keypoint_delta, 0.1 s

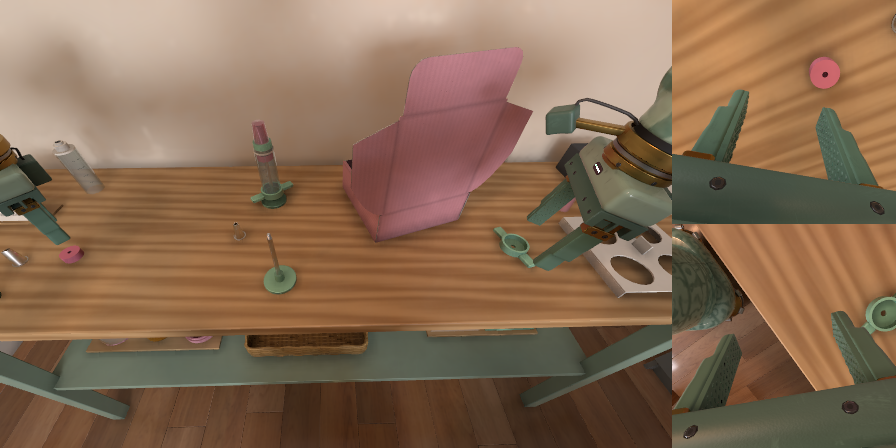R 277 283 248, -21 98 7, 35 0 94, 74. L -476 342 321, -1 100 -1, -78 0 63, 56. Base. Head -2 46. Camera 446, 0 72 69, 100 0 0

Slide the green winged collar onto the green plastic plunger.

R538533529471496549521495510 L474520518499498502499500502 B500500500
